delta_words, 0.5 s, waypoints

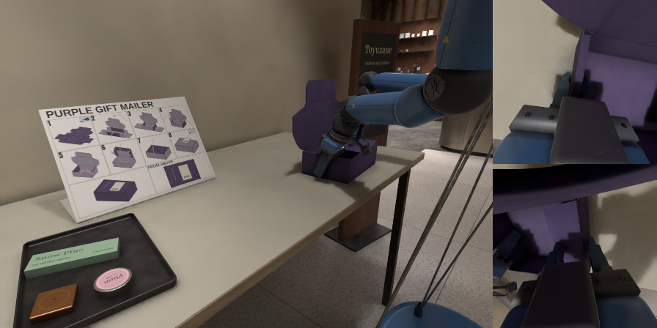R 390 260 1031, -25 96 -16, 61 28 74, 48. L 233 312 871, -29 92 27, 67 -1 75, 24. Base. Camera 335, -1 31 95, 100 3 0

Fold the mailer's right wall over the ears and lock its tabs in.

R left 3 down 14 away 1 tipaway 5 tipright 3 close 1 L left 2 down 7 away 1 tipleft 1 B500500500
